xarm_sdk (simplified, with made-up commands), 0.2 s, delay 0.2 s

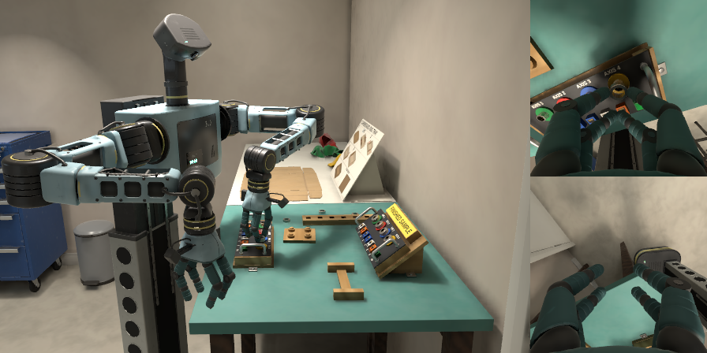R 364 -390 111, 0 0 -100, -99 11 0, 38, tips 18 -27 131, 19 27 131, -19 26 131, -19 -26 131. L 277 10 71, -10 0 -99, -3 -100 0, 21, tips 19 19 131, 19 -19 131, -19 -8 131, -19 5 131. Base. Camera 819 -1060 561, -41 87 -26, 91 42 -3
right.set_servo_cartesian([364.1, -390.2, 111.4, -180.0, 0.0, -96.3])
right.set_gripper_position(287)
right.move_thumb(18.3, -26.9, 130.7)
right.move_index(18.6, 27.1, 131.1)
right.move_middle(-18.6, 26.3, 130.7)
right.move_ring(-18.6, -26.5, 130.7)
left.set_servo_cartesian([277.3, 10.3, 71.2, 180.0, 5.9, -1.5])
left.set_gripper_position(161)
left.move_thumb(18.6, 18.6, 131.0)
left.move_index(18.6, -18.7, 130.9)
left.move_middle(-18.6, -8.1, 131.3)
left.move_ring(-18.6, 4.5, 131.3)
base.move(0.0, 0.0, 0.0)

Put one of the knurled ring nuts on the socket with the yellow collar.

right.set_servo_cartesian([364.0, -390.1, 111.5, -180.0, 0.0, -96.3])
right.set_gripper_position(288)
right.move_index(18.6, 27.6, 131.1)
right.move_middle(-18.6, 26.6, 130.8)
right.move_ring(-18.6, -26.3, 130.8)
left.set_servo_cartesian([279.4, 10.1, 59.2, 180.0, 5.8, -1.4])
left.set_gripper_position(47)
left.move_thumb(18.6, 15.2, 130.1)
left.move_index(18.6, -13.1, 129.4)
left.move_middle(-18.6, -3.5, 129.4)
left.move_ring(-18.6, -0.2, 128.7)
